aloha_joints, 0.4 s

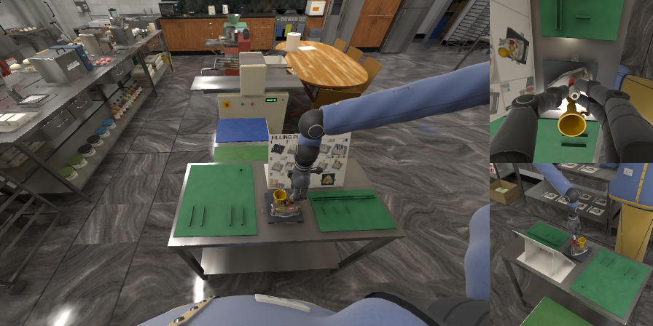R joints 104 44 -123 128 -68 -6 -10, 565 -245 141, -1 -4 -100, -100 -1 1, 8, tips 0 -15 176, 15 13 177, -15 19 178. Torso joints 873. Base. Camera 137 -9 808, 68 -2 -73, -3 -100 0
[1.810, 0.776, -2.142, 2.239, -1.195, -0.109, -0.182, 0.05, 0.000, -0.015, 0.176, 0.015, 0.013, 0.177, -0.015, 0.019, 0.178, 0.873, 0.000, 0.000, 0.000]

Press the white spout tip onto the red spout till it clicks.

[1.801, 0.768, -2.146, 2.240, -1.195, -0.127, -0.173, 0.00, 0.000, -0.004, 0.172, 0.015, 0.007, 0.175, -0.015, 0.007, 0.174, 0.873, 0.000, 0.000, 0.000]
